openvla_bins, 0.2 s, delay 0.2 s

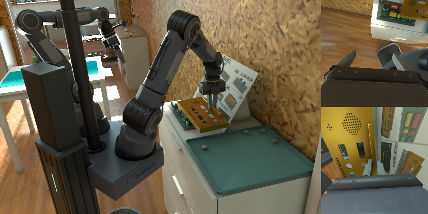R 241 -4 1325, 8 90 43, 96 -18 20, 13. L -200 -245 1419, 35 80 49, 31 39 -87, 110. Base. Camera 1493, -7 -90 -43

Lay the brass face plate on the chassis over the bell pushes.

118 117 157 129 129 129 0 128 128 128 128 128 128 255 128 128 128
